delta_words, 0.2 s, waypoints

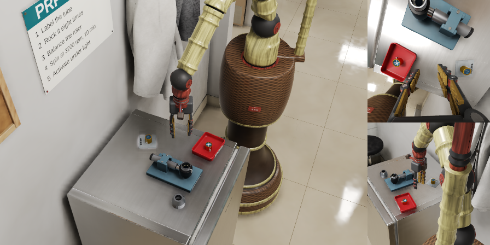R 8 1242 1212, 1 100 1, -100 1 -2, 53. Base. Camera 1336, 1 70 71, 100 -2 0

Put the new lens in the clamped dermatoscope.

R left 55 away 8 cw 8 B500500500
